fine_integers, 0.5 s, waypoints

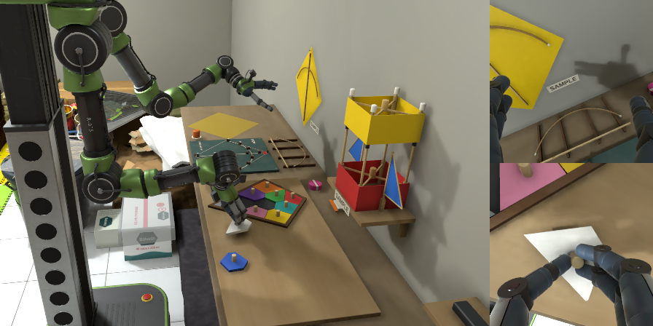R 476 -176 63, 36 0 -93, 47 -86 18, 3, tips 0 -8 145, 12 13 146, -12 11 146. L 708 376 283, 92 -17 -35, -30 -88 -36, 126, tips 0 75 145, 12 -74 147, -12 -74 147. Base. Camera 264 -1363 866, 17 88 -45, 98 -18 3
47581,-17649,6327,28943,7893,5370,274,0,-779,14511,1151,1314,14597,-1152,1095,14627,70801,37573,28331,-23795,7032,-17214,12610,0,7518,14543,1152,-7408,14653,-1151,-7408,14653,0,0,0

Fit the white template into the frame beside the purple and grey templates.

49709,-10383,9350,27693,10228,5579,0,0,-74,14217,1152,754,14371,-1152,420,14367,70814,37578,28308,-23794,7035,-17209,12610,0,7520,14542,1151,-7410,14652,-1151,-7410,14652,-23,-9,0
